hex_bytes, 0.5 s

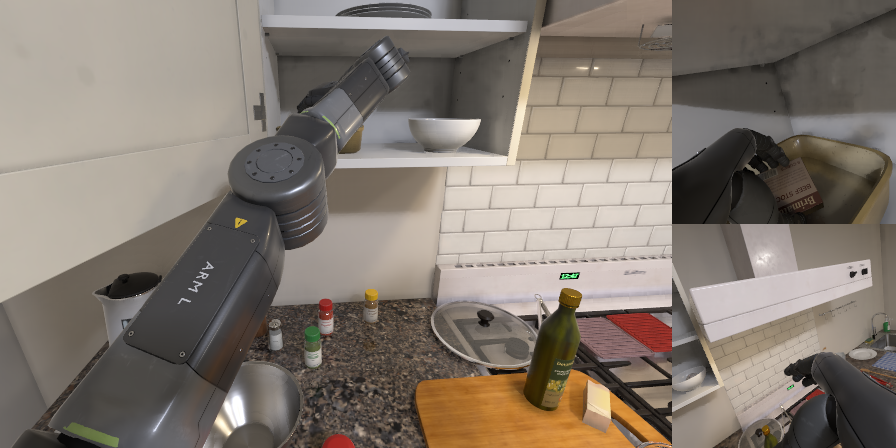R 437 -83 108, -39 54 74, 76 -27 59, 96, tips 15 -12 123, 21 106 124, 4 106 125, -13 107 122, -28 104 102. L -20 35 731, -13 79 60, 76 47 -45, 58, tips 14 -11 125, 21 -80 125, 4 -87 125, -13 -86 122, -27 -82 109. Head 40 20. Camera 613, 0 34 94, 100 0 0

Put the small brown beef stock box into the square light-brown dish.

8047FD8028008008000008008008008008008008008008008008008008008008007D68558876F28307988E8811800800800800800800800800800800800800800800800800
